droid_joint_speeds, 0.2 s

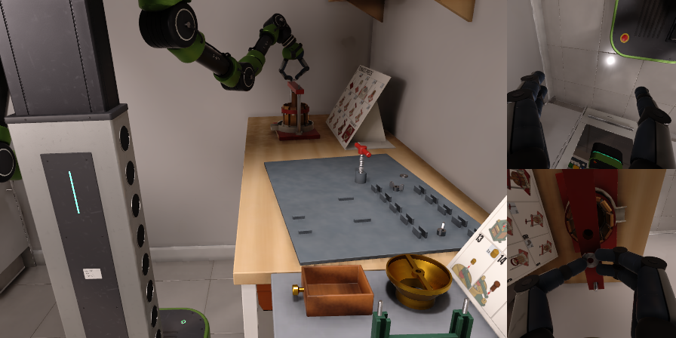R joints 29 56 69 -34 -98 -134, 642 -610 1106, 2 -3 -100, -3 100 -3, 10, tips 0 -15 129, 12 13 131, -12 13 130. L joints 0 -43 129 0 -108 0, 191 220 746, 30 0 -95, -95 0 -30, 126, tips 0 75 145, 12 -74 147, -12 -74 147. Torso joints 601. Base. Camera -1022 -465 1339, 93 2 -36, 1 -100 -4

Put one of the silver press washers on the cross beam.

[-0.10, 0.26, -0.46, -0.07, 0.16, 0.18, 0.95, 0.000, 0.000, 0.000, 0.000, 0.000, 0.000, 0.000, 0.000, 0.000, 0.01, 0.01, 0.00, 0.00, 0.00, -0.01, 0.00, 0.000, 0.000, 0.000, 0.000, 0.000, 0.000, 0.000, 0.000, 0.000, 0.000, 0.000, 0.000, 0.00]
